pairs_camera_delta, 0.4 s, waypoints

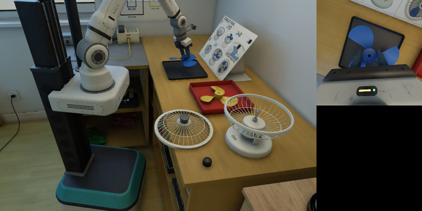R 165 -303 1344, 26 66 70, 56 49 -67, 43. Base. Camera 630, 2 -81 -58

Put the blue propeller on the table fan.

position x=+11 y=-56 z=-78 rotation rx=+0.0 ry=+5.3 rz=+3.7 grip=-7 | base forward=+0 left=+0 turn_left=+0.0
